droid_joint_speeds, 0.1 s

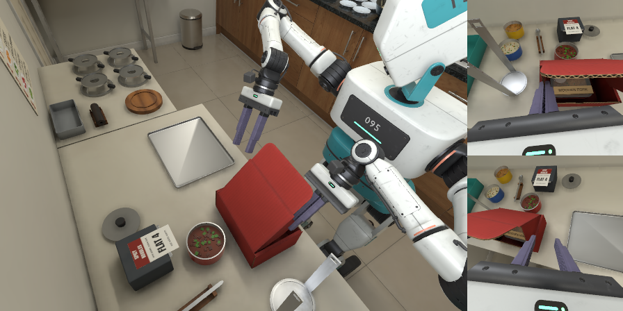R joints 142 62 -124 130 -83 58 63, 448 -183 181, 49 29 -83, 13 -96 -25, 50. L joints 94 31 -84 132 -124 101 103, 454 87 133, 67 1 -74, 8 -99 7, 2. Torso joints 258. Base. Camera 787 275 778, -37 -55 -75, -87 50 6

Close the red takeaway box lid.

[-0.47, 0.13, 0.17, -0.78, 0.84, -0.22, -1.45, 0.54, 0.00, -0.01, 0.00, 0.00, 0.00, 0.01, 0.00, 0.97, 0.000, 0.000, 0.000, 0.00]
